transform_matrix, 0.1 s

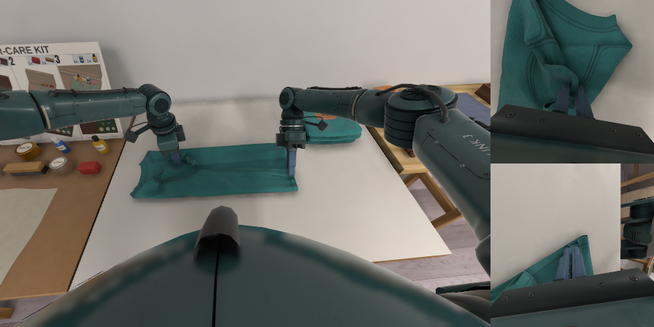R 452 -180 807, -65 5 -76, -76 4 65, 3. L 535 168 810, -1 0 -100, 98 20 -1, 12. Base. Head -6 52. Camera 105 -7 1301, 62 -6 -78, -10 -100 0
right matrix: -0.059 -0.758 -0.650 0.452 -0.998 0.039 0.046 -0.180 -0.009 0.651 -0.759 0.807; gripper: 0.003
left matrix: -0.201 0.980 -0.011 0.535 0.980 0.201 0.003 0.168 0.006 -0.010 -1.000 0.810; gripper: 0.012
base: 0.000 0.000 0.000
head: -0.098 0.901

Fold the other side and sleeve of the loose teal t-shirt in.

right matrix: -0.059 -0.759 -0.648 0.452 -0.998 0.038 0.045 -0.180 -0.010 0.650 -0.760 0.806; gripper: 0.005
left matrix: -0.201 0.980 -0.009 0.537 0.980 0.201 0.003 0.168 0.005 -0.008 -1.000 0.810; gripper: 0.008
